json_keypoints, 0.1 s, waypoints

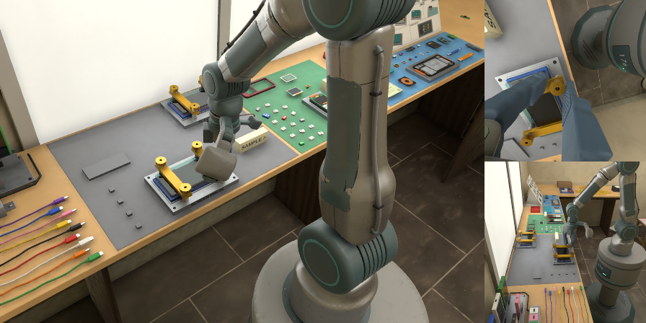R 355 -150 59, -3 5 -100, -53 85 6, 32. Base. Camera 22 474 760, 30 -67 -68, -88 -47 6
{"arm": {"points": [359.1, -156.6, 178.4, 368.9, -172.2, 57.0, 341.3, -128.4, 60.3]}, "base": [0.0, 0.0, 0.000]}

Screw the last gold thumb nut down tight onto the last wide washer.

{"arm": {"points": [355.7, -159.5, 178.4, 371.8, -168.1, 57.0, 326.2, -143.5, 60.3]}}
